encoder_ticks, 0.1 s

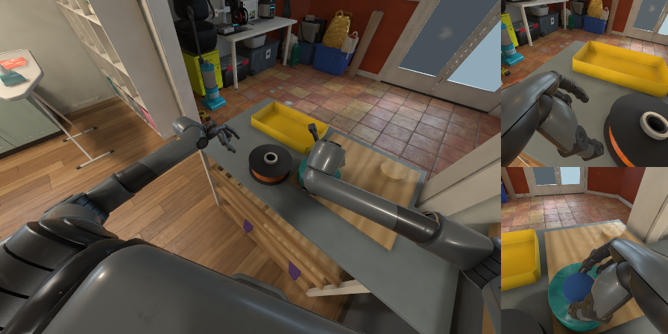R joints 49 45 -67 116 17 -96 146, 593 -83 974, 44 31 -84, 50 -86 -6, 29, tips 16 14 123, 26 74 125, 6 45 63, -14 43 56. L joints 8 55 -16 109 56 -46 56, 605 265 934, 11 -64 -76, -97 -25 7, 44, tips 17 -5 124, 27 -87 125, 6 -44 75, -13 -40 67. Torso joints 689. Base. Camera 122 24 1437, 59 20 -78, 32 -95 0
2604,2560,1291,3369,2242,960,3713,29,16,14,123,26,74,125,6,45,63,-14,43,56,2142,2670,1865,3284,2689,1528,2686,44,17,-5,124,27,-87,125,6,-44,75,-13,-40,67,689,0,0,2048

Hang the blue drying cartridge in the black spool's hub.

2650,2491,1265,3316,2244,979,3693,15,19,31,121,25,58,122,6,45,63,-13,43,56,2141,2670,1865,3284,2690,1528,2686,44,17,-5,124,27,-88,125,6,-44,75,-13,-40,67,689,0,0,2048
